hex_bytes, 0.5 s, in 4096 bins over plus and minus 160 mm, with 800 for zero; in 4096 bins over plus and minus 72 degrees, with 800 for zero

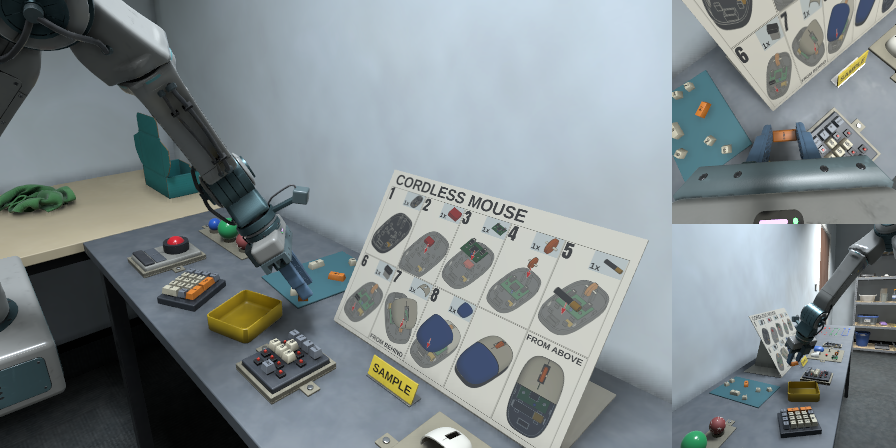R -58 411 726, 51 86 4, 7 1 -100, 33. Camera 505, 0 38 93, 100 1 0

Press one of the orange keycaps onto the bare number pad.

70FC277F363D807AEEB57
